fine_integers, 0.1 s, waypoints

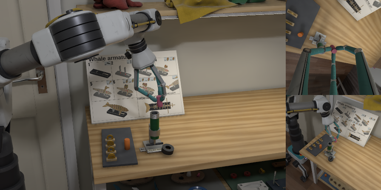R 595 -35 191, 35 11 -93, 93 1 36, 15, tips 0 -13 198, 14 8 198, -11 7 199. Camera 388 -1119 639, 13 92 -37, 99 -14 -1
59510,-3480,19050,20319,21005,4954,1535,0,-1345,19804,1396,773,19844,-1088,677,19878

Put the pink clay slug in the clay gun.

57252,-6831,19537,20446,20922,4847,103,0,-144,19400,-165,-72,19210,485,-203,19256
